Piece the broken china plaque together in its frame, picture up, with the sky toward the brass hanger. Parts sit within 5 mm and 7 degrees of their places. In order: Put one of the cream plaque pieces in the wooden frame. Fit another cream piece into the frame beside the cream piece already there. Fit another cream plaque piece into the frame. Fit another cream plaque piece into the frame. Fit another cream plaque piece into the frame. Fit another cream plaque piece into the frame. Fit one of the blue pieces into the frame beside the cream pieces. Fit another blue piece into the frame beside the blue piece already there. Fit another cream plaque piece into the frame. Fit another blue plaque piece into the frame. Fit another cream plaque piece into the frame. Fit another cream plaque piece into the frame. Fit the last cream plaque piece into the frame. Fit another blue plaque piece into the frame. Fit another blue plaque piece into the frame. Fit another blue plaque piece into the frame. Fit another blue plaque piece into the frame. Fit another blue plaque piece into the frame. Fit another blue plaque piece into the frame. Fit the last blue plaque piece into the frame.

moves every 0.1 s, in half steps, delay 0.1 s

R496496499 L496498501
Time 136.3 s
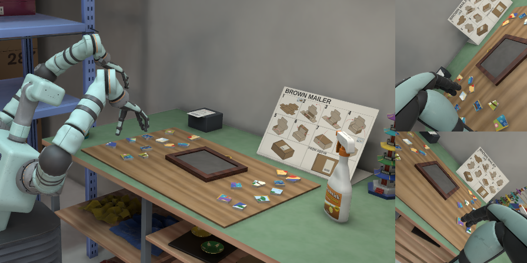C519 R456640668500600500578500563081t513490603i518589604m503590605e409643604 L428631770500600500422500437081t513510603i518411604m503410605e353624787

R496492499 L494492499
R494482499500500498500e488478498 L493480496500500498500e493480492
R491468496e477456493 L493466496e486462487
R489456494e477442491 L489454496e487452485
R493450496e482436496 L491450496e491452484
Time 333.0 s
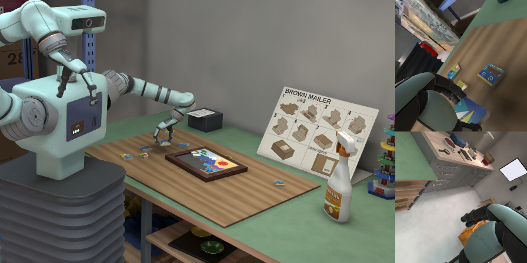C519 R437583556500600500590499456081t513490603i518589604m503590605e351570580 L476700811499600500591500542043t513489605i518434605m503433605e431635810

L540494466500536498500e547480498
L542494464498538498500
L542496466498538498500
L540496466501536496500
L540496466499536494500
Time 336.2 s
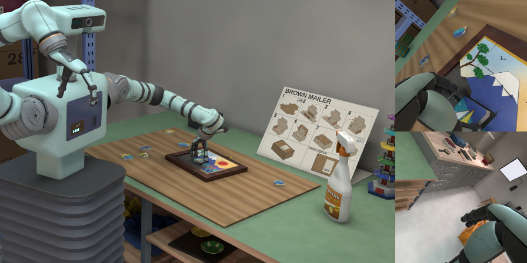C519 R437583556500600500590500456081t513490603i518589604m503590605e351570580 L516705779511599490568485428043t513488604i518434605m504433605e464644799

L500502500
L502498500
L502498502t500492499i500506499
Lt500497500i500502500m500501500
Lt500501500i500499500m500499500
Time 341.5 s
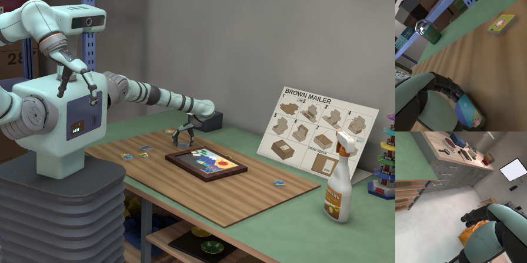C519 R437583556500600500590500456081t513490603i518589604m503590605e351569580 L497711838500600500599500488052t512493604i518429605m503429605e459644801

Lt500501500i500501500m500504500
Li500501500
Lm500502500
L498494500t500494500i500503500m500499500
L498484500t501488500i500505500m500500499
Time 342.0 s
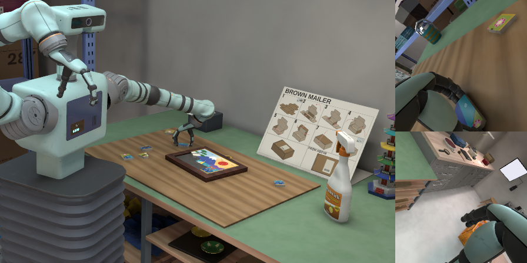C519 R437583556500600500590500456081t513490603i518589604m503590605e351569580 L497711838500600500599500488052t513494604i518429605m503431605e459645801

L500476498500498500500t501486499i500507500m500502499
L502474492500492500500
L501476488500484500500i500508500m500504500
L502478482500476500500
L503480476500468500500i499509499
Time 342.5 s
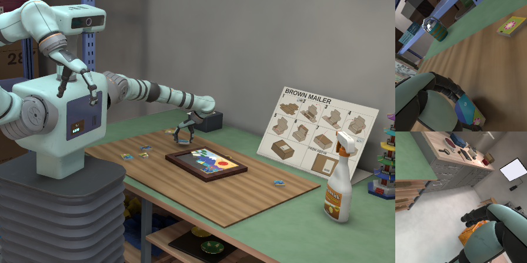C519 R437583556500600500590500456081t513490603i518589604m503590605e351569580 L497706836500600501600500496049t513491605i518429605m503429605e459641802

L504484472500464500500
L506484473498464500500
L506486471498464500500
L504488470500464500500
L504488472500464500500
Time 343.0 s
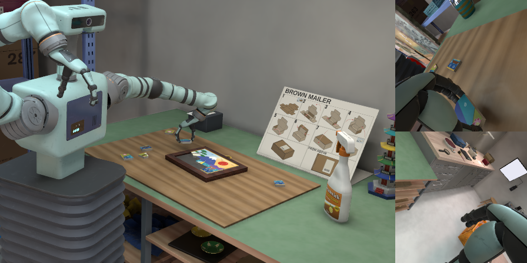C519 R437583556500600500590500456081t513490603i518589604m503590605e351569580 L499703828500600501594500533049t513491605i517430605m503430605e461637802

L504490472498462500500
L504490470498462500500
L504490470500464500500
L504492472500464500500
L504492472498462500500
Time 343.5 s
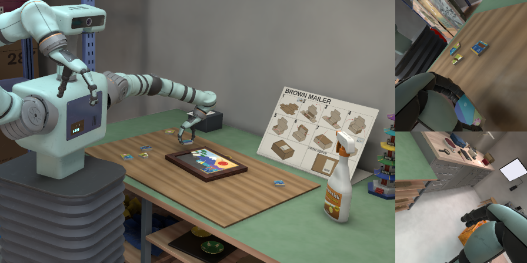C519 R437583556500600500590500456081t513490603i518589604m503590605e351569580 L501701820500600501577500564049t513491605i517430605m503430605e460634803

L504492472498464500500
L504494472500464500500e480500508
L504494470500464500500e474506509
L504494470498464500500e470512508
L504494472498462500500e467514509
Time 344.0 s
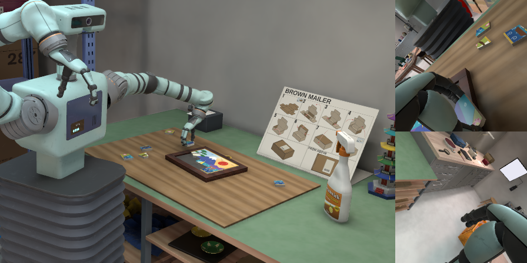C519 R437583556500600500590500456081t513490603i518589604m503590605e350569580 L503700812500600500549500587049t513491605i517430605m503430605e454634806

L504494472500462500500e467508509
L504494470500464500500e466514507
L504494470498464500500e466518505
L504498472496464499500e468510506
L504496472496464499500e470506506
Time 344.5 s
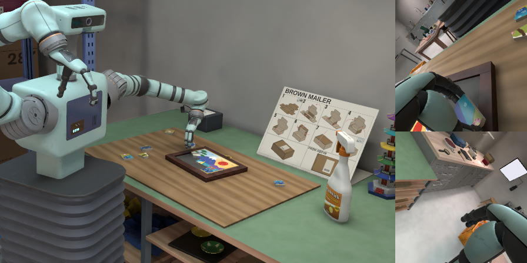C519 R437583556500600500590500456081t513490603i518589604m503590605e351569580 L504700805499600499516501599049t513491605i517430605m503430605e445637808

L506496473494464501500e469508504
L506496473492464500500t499489499i501507500e469506504
L503498474492464498500
L503498474492464498500
L504498472492464498500
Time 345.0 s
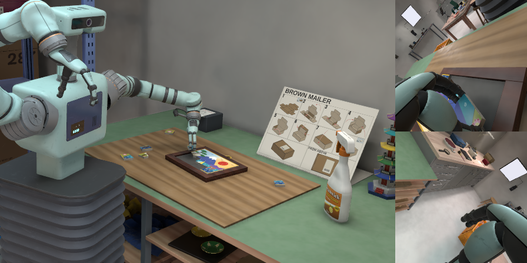C519 R437583556500600500590500456081t513490603i518589604m503590605e351570580 L506700797501600493481507598049t512491604i518430605m503430605e436639809

L504500472492464498500
L504500472493464496500
L504502472495464497500
L503504474497468497500t502489499
L503504478497472497500
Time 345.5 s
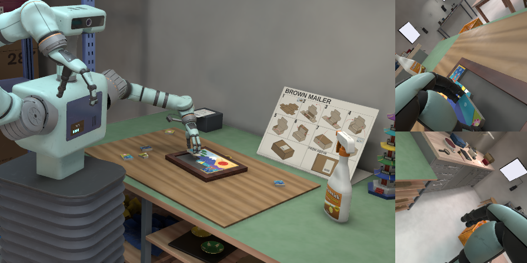C519 R437583556500600500590500456081t513490603i518589604m503590605e351570580 L507701790505599489452512587049t512491604i518430605m503430605e428642809

L501506484498480498500
L500506490500488500500
L501504494498494500500
hold
hold
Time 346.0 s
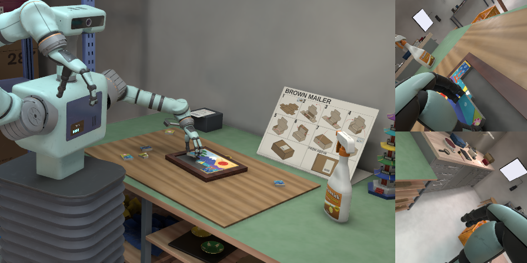C519 R437583556500600500590499456081t513490603i518589604m503590605e351570580 L508703787508599488440514579049t513491604i518430605m503430605e423644808

hold
L500498500500496500500
L502502500500494500500
L502506500
L502508500
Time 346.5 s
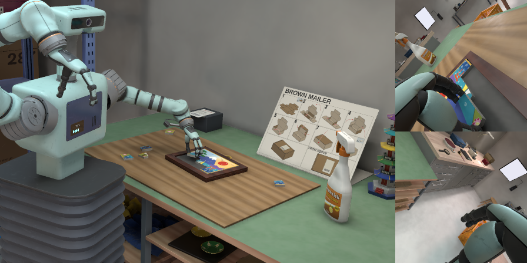C519 R437583556500600500590499456081t513490603i518589604m503590605e351570580 L508704787508599488438514577049t513491604i518430605m503430605e423644808

L500508500
L500508500i499508499
L500506498
L500502498
L500500500
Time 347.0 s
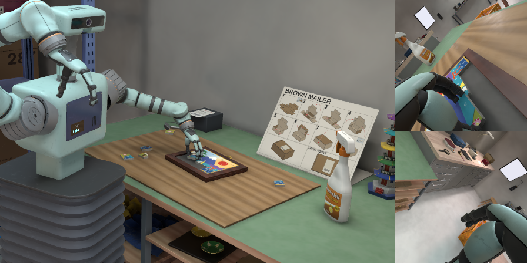C519 R437583556500600500590499456081t513490603i518589604m503590605e351570580 L508706787509599488438515577049t513491604i518430605m503430605e423646807

Lt501492500i500506500
Lt500497500i500502500m500501500
L500496500t500501500i500499500m500499500
Lt500501500i500499500m500498500
Lt500502500i500498500m500498500
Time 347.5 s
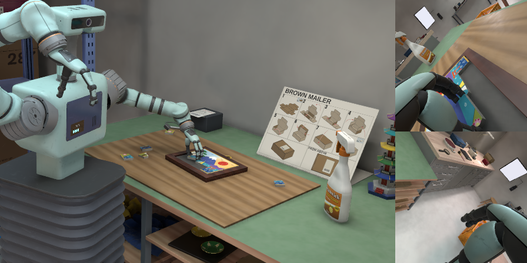C519 R437583556500600500590499456081t513490603i518589604m503590605e351570580 L509707787509599488438515577052t513493605i518428605m503429606e424646807

Lt500502500i500497500m500497500
Lt500502500
Li500499500
hold
L503498497
L505496495
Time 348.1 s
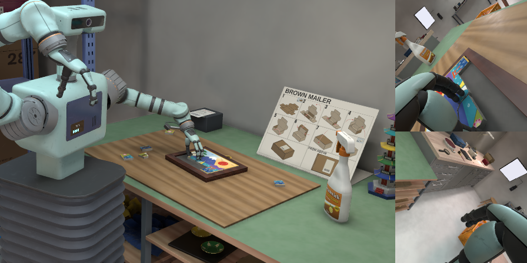C519 R437583556500600500590499456081t513490603i518589604m503590605e351570580 L509707787508599488438514577057t513495605i518426605m503426605e424646807

L505496495
hold
hold
hold
L500490502
L498482502
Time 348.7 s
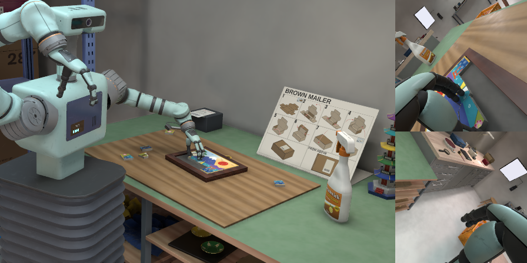C519 R437583556500600500590499456081t513490603i518589604m503590605e351570580 L510706787508599488438514577057t513495605i518426605m503426605e424646807

L500478500e501480506
L505476497500498502500t500498500i500504500m501503500
L521476486500492502500t500495500i500506500m501505500
L540480476502486500500m500505500
L561486464505478503500t500499500i500501500m500501500
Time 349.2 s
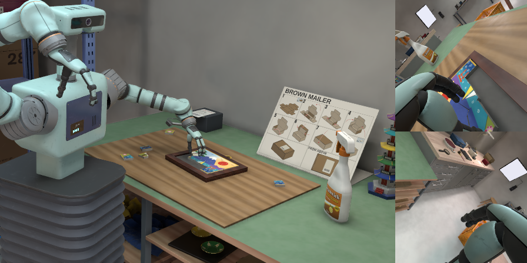C519 R437583556500600500590499456081t513490603i518589604m503590605e351570580 L513701785508599489435514575050t513492605i518430605m504430606e428641809

L577488455507472506500t500495500i500504500m500502500
L587490449509470508500t500499500i500501500
L591494446510470510500t500497500i500502500
L594496444508468510500t500500499i500499500
L593494448505468507500t500500499
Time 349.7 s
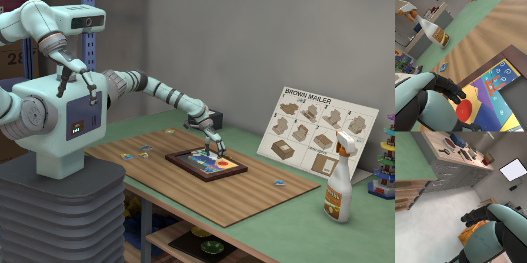C519 R437583556500600500590499456081t513490603i518589604m503590605e351570580 L535700772502600498417503556044t513489605i518433605m504432606e455627806

L590492452503468503500t500501500
L590494452502466498500
L590498450500466498500
L591500448500468498500
L591502446500468498500
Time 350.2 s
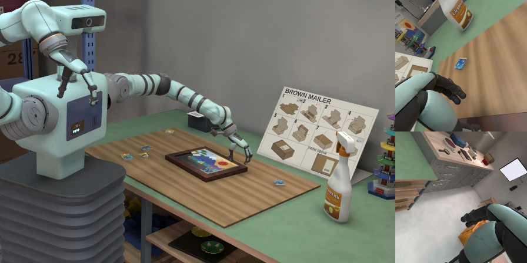C519 R437583556500600500590500456081t513490603i518589604m503590605e351570580 L560700758499600499404499527045t513490604i518432605m504432606e476638793

L591504446500468498500
L591504446500468498500
L587506447500468498500
L575508453502472498500
L562508460502476498500
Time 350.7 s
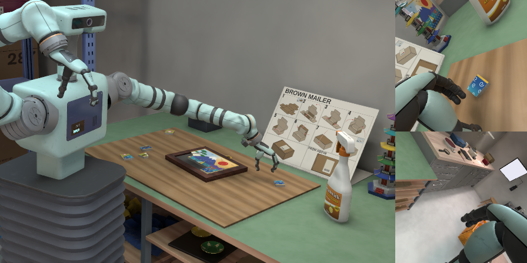C519 R437583556500600500590500456081t513490603i518589604m503590605e350570580 L585702744500600499400500498045t513490604i518432605m504432606e495648768

L543510470502484498500
L527510481502490498500
L510506492
L500500498
hold
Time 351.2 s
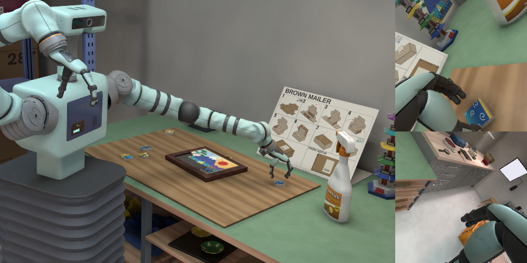C519 R437583556500600500590500456081t513490603i518589604m503590605e350570580 L594705739500600500401500487045t513490604i518432605m504432606e500648755

hold
hold
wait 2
L498498502
hold
hold
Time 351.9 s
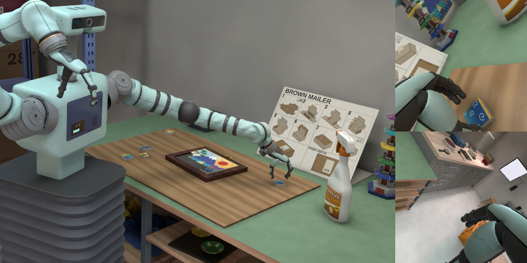C519 R437583556500600500590500456081t513490603i518589604m503590605e350570580 L594705739500600500401500487045t513490604i518432605m504432606e500648755

hold
L498510500
L500522500
L500524500
L498522500t500497500i500503500m500503500
L496514501t500491500i500509500m500509500
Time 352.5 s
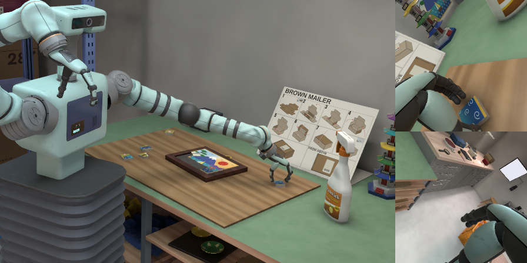C519 R437583556500600500590500456081t513490603i518589604m503590605e350570580 L595710739500600500401500487045t513490604i518432605m504432606e501650751

L496504501t500498500i500501500m500501500
Lt500494499i500503499m500502499
Lt500491499i500505499m500502499
L498498500t501489498i500507499m500504499
Lm500504499
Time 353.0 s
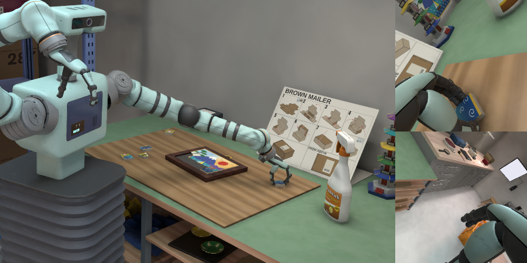C519 R437583556500600500590500456081t513490603i518589604m503590605e350570580 L594711739500600500401500487034t513483604i518437605m504437605e501650751

Lt501490498i500507499m500504499
L498494502
L498484502
L496472501498502500500i499507499
L487468503498508500500
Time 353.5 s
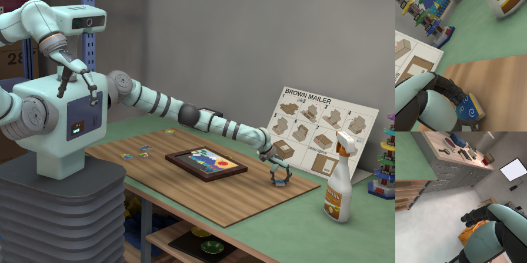C519 R437583556500600500590500456081t513490603i518589604m503590605e350570580 L595710739500600500401500487033t513483604i518438605m504437605e501650752

L480470508500514500500
L467474511500522500500
L454474515500530500500
L441478518500534500500
L428482522500536502500
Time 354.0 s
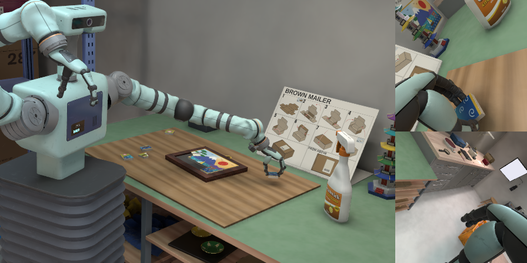C519 R437583556500600500590500456081t513490603i518589604m503590605e350570580 L584702742501600500401501510033t513483604i517438605m504438605e492649771

L419484526500536502500
L413488526498536502500
L404490529498536502500
L400492530498536500500
L399494532497534497500
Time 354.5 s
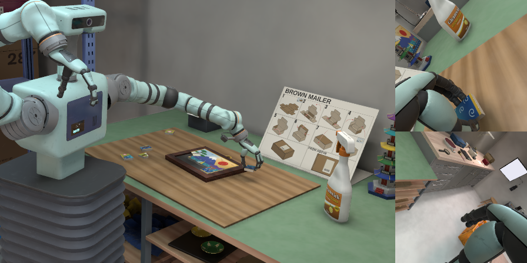C519 R437583556500600500590500456081t513490603i518589604m503590605e351570580 L560700749501600500410501543033t513483604i517438605m504438605e475640793

L399496532495532495500
L397498531493530492500
L398500529490528490500
L398502529488526487500
L401504532490524490500
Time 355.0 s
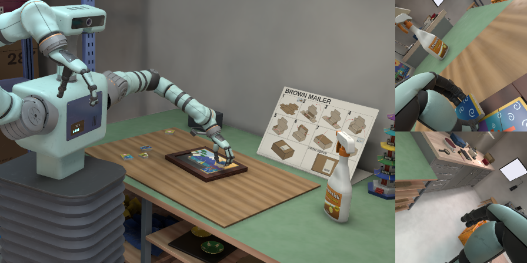C519 R437583556500600500590500456081t513490603i518589604m503590605e351570580 L533700757509599492426512566033t513483604i517438605m504438605e453630807

L413502533493520492500
L429504528495516495500
L449508518497512497500
L469510510498508500500
L485506505
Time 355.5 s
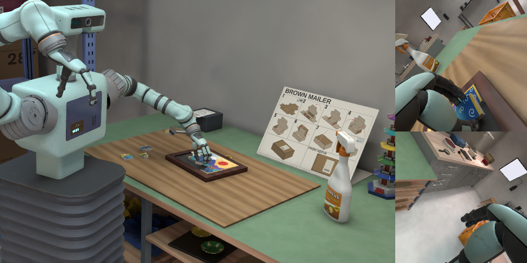C519 R437583556500600500590499456081t513490603i518589604m503590605e351570580 L516702763512598486436519575033t513483604i517438605m504438605e434638809

hold
hold
hold
L502500500
L504502501502500500500
L502504500
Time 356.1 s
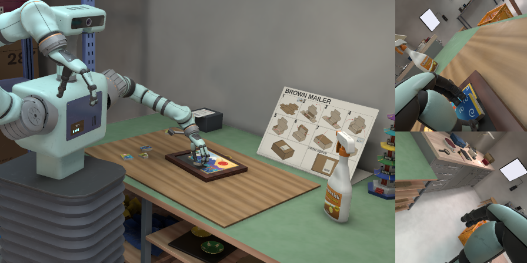C519 R437583556500600500590499456081t513490603i518589604m503590605e351570580 L515703764512598486437518575033t513483604i517438605m504438605e433639809

L500508498
L500510498
L498510500
L498506500t500490498i500507499
L500502500
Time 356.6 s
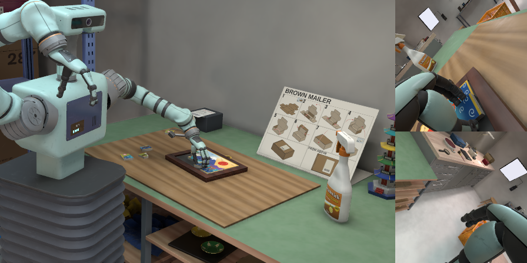C519 R437583556500600500590500456081t513490603i518589604m503590605e351570580 L516706764512598487437518575033t513483604i517438605m504438605e433642809

L502500500
Lt500493499i500505499m500503500
Lt500498500i500502500m500501500
Lt500501500i500499500m500499500
Lt500501500i500498500m500498500
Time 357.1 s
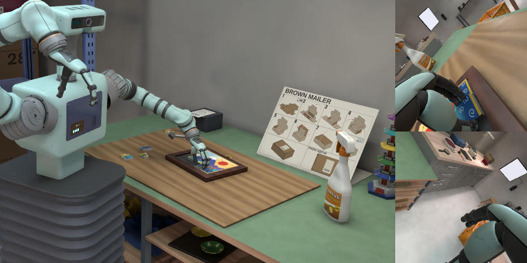C519 R437583556500600500590500456081t513490603i518589604m503590605e351570580 L516707764512598487437518575034t512484604i518438605m504437605e433642808

Lt500501500i500498500m500498500
Lt500501500
L500496498
L503496497t500502500i500499500
L503496495
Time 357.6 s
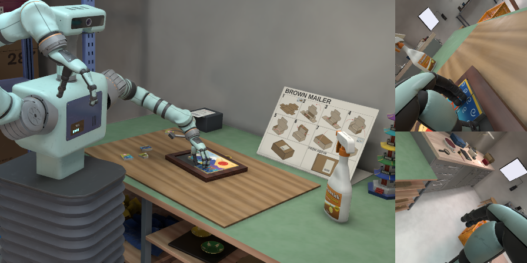C519 R437583556500600500590500456081t513490603i518589604m503590605e351570580 L516707764512598487437518575037t512485604i518436605m504435605e433642808

L503496495m500499500
hold
hold
hold
L498490502
